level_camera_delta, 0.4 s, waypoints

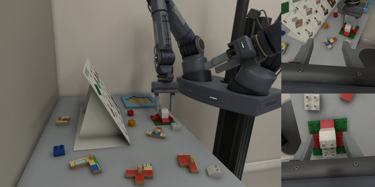R 118 301 811, 4 98 -17, -98 0 -21, 56. L 226 77 582, -63 53 57, 75 24 62, 56. Base. Camera 367, 1 28 96, 100 -4 0

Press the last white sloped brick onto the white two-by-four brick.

R500484501500500500500 L500515492496505502500
